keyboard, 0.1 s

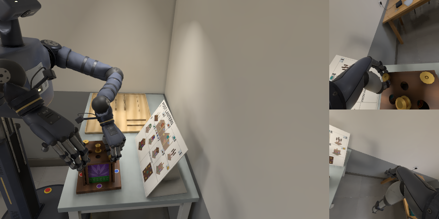R -211 400 418, 0 100 0, 96 0 -27, 96, tips 15 -12 123, 21 106 124, 4 106 125, -13 107 122, -28 104 102. L -153 648 688, 0 100 1, -67 -1 74, 19, tips 16 -30 124, 24 -64 125, 6 -63 124, -10 -40 58, -21 -41 53. Base. Camera 817, 6 50 86, 99 -11 0

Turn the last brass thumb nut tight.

L> a1 e9 x15
